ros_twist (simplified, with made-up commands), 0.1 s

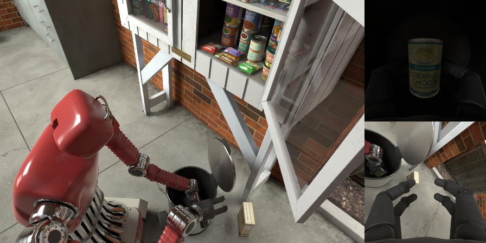R 645 -14 631, 56 55 -62, 77 -8 63, 38, tips 18 -27 146, 18 27 146, -18 27 146, -18 -27 146. L 559 218 102, 3 0 -100, -74 -67 -2, 58, tips 19 36 146, 18 -38 146, -18 -38 146, -18 37 146. Camera 524 -444 1522, -3 71 -71, 100 5 1

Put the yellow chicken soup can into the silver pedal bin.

right_twist: {linear: {x: 0.000, y: 0.000, z: 0.000}, angular: {x: 0.00, y: 0.00, z: 0.00}}
right_gripper: {position: 0.038}
right_thumb: {thumb_x: 0.000, thumb_y: 0.000, thumb_z: 0.000}
right_index: {index_x: 0.000, index_y: 0.000, index_z: 0.000}
right_middle: {middle_x: 0.000, middle_y: 0.000, middle_z: 0.000}
right_ring: {ring_x: 0.000, ring_y: 0.000, ring_z: 0.000}
left_twist: {linear: {x: -0.002, y: 0.004, z: -0.068}, angular: {x: 0.00, y: 0.00, z: 0.00}}
left_gripper: {position: 0.043}
left_thumb: {thumb_x: 0.000, thumb_y: 0.000, thumb_z: 0.000}
left_index: {index_x: 0.000, index_y: 0.000, index_z: 0.000}
left_middle: {middle_x: 0.000, middle_y: 0.000, middle_z: 0.000}
left_ring: {ring_x: 0.000, ring_y: 0.000, ring_z: 0.000}
